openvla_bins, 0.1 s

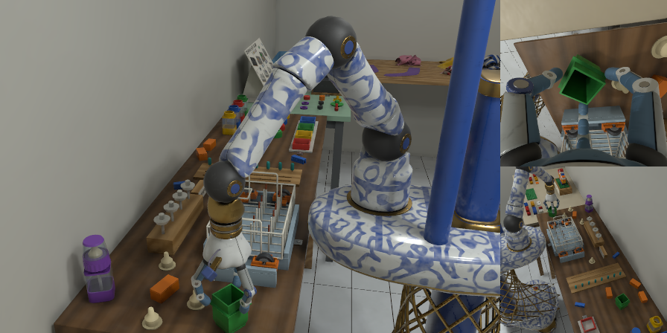R -42 257 929, 1 92 40, -67 -29 68, 72, tips 0 -44 147, 39 22 147, -38 22 147. Base. Camera 686, -1 -91 -41

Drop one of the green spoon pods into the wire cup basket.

128 128 128 128 128 128 113 128 130 128 127 127 128 129 127 128 128 128 128
